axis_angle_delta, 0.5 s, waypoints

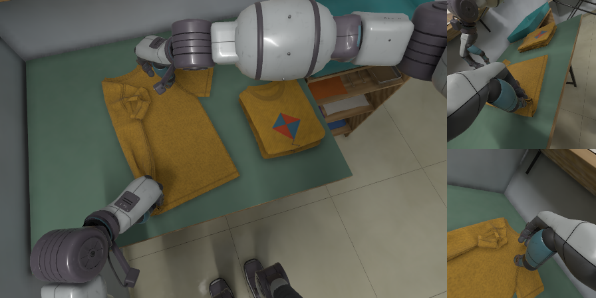R 698 1 123, 14 1 -99, 90 41 13, 36, tips 21 30 153, 30 86 154, 6 86 154. L 393 138 59, 11 -7 -99, -62 77 -12, 0, tips 20 -50 153, 30 -63 155, 6 -56 152. Base. Camera 212 43 721, 34 -17 -93, -42 -91 2

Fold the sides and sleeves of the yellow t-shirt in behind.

right position: 0.0 0.0 -0.1; gripper: 3.6; thumb: 0.0 0.0 0.0; index: 0.0 0.0 0.0; middle: 0.0 0.0 0.0
left position: -0.5 1.3 1.9; rotation: -0.15 -0.50 -0.85 8.9; thumb: 0.4 -2.7 -1.1; index: -0.2 2.1 -0.9; middle: 0.1 0.5 -0.3
base: 0.0 0.0 0.0
